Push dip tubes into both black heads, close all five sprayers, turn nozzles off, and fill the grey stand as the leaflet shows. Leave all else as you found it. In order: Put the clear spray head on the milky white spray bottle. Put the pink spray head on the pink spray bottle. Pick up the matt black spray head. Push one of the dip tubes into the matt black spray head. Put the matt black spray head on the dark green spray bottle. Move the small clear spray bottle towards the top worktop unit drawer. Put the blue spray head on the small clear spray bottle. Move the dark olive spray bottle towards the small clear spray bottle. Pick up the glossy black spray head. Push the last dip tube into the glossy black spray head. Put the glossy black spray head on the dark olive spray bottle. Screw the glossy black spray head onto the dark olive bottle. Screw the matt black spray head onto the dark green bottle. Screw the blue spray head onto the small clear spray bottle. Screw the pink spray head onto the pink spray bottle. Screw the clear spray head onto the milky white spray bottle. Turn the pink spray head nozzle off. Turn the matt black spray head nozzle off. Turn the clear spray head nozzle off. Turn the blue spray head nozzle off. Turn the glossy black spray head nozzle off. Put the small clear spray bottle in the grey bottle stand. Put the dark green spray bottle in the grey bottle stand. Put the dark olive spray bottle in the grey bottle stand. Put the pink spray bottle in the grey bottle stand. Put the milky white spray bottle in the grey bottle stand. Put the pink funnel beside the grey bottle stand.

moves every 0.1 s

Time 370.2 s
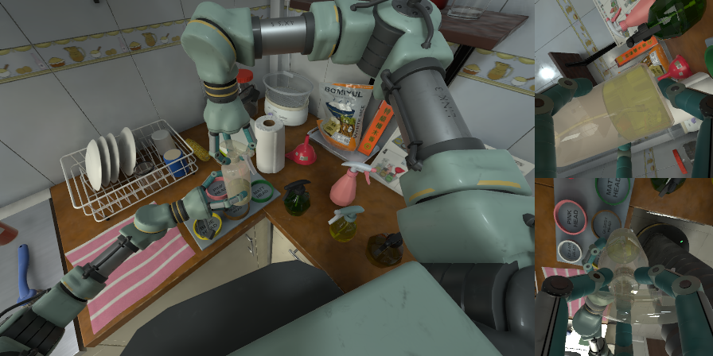C549 R479584343500600500539500408027t500478646i520510646m482510646e549523343 L477618343589500546500600500082t500550646i542477647m457476647e392613253 E478549

Lm498499500
Li501499500
Lt500499500
Lt500499500
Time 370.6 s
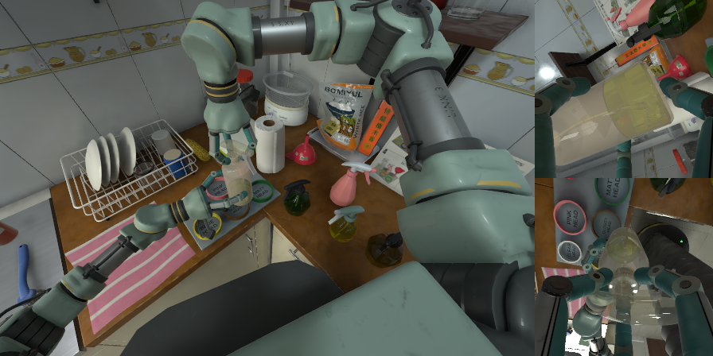C549 R479584343500600500539500408027t500478646i519510646m482510646e549523343 L477618343589500547500600500086t500552646i544476647m456475647e392613253 E478549

hold
hold
R500498498500480500500t501523488i475484484m523482483
R500498498500460500500t501522489i476485486m521483485
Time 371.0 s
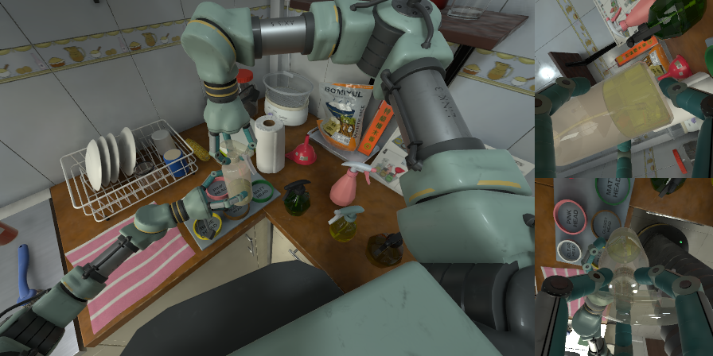C549 R479584343500600500540500408027t500478646i519510646m482510646e549523343 L477618343589500547500600500085t500551646i544476647m456475647e392613253 E478549

R500498499500445500500t501521490i478486487m520484486
R501498499500440500500t501520490i479486488m520484487
R501498499500438500500i480486488m520485487
R501498498500441500500t501520491m519485488
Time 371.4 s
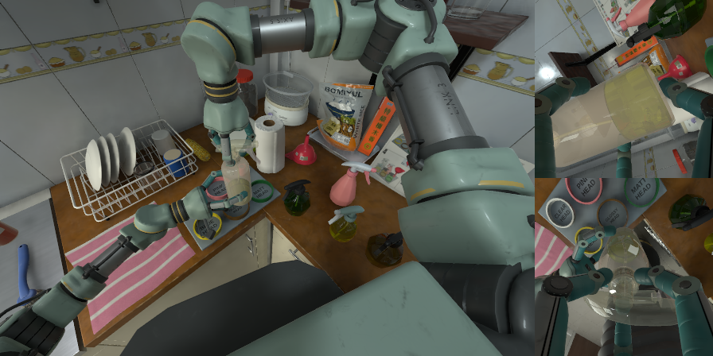C549 R479584343500600500585500448028t500478646i519511646m481509646e549521342 L477618343589500547500600500085t500551646i544476647m456475647e392613253 E478549

R500498499500458500500t501519491i481486489
Rt501519491
Rt501519491m519486488
hold
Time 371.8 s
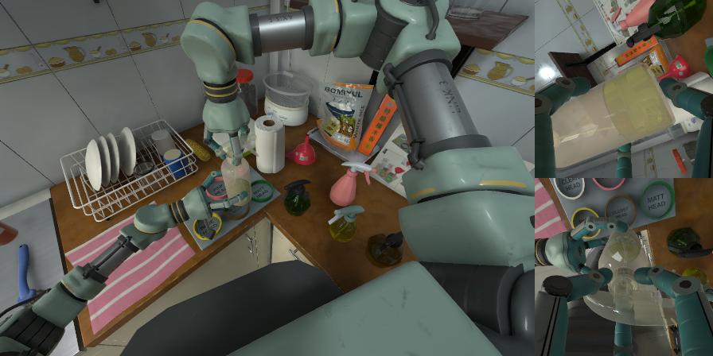C549 R479584343500600500600500491028t500477646i519511646m481509646e549520341 L477618343589500547500600500085t500551646i544476647m456475647e392613253 E478549

R501498498
hold
Lt500495500i495502500m504502500
hold
